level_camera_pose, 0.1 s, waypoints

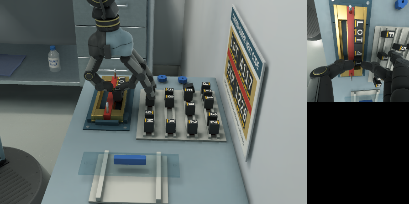R -88 510 904, 9 100 0, 100 -9 -4, 16, tips 0 -21 158, 30 95 176, 0 18 160, -30 94 176. Base. Camera 572, 1 52 85, 100 -2 0
R478627476509600500600491496016t500500500i500500500m500500500r500500500 B500500500

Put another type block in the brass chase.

R478629476508600500600492496002t500506497m500492497 B501500500
